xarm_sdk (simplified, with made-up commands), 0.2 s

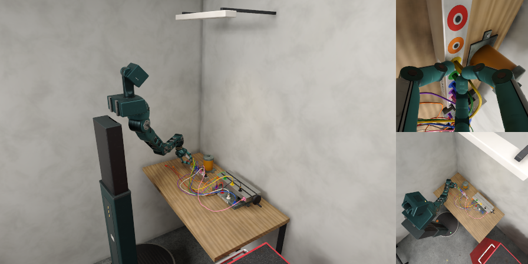R 593 149 920, 53 -41 -74, 58 -46 67, 10, tips 0 -22 152, 7 4 148, -8 5 148. Base. Camera -559 -1319 1940, 59 71 -37, 77 -64 2
arm.set_servo_cartesian([593.3, 149.3, 920.2, 137.5, -0.4, 51.9])
arm.set_gripper_position(57)
arm.move_thumb(0.0, -21.7, 152.2)
arm.move_index(7.5, 4.3, 147.7)
arm.move_middle(-8.0, 4.6, 147.6)
base.move(0.0, 0.0, 0.0)

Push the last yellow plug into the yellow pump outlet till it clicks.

arm.set_servo_cartesian([592.5, 148.8, 908.3, 138.4, 0.1, 52.0])
arm.set_gripper_position(98)
arm.move_thumb(0.0, -22.1, 152.9)
arm.move_index(-12.5, -7.6, 131.5)
arm.move_middle(12.1, -7.4, 131.3)
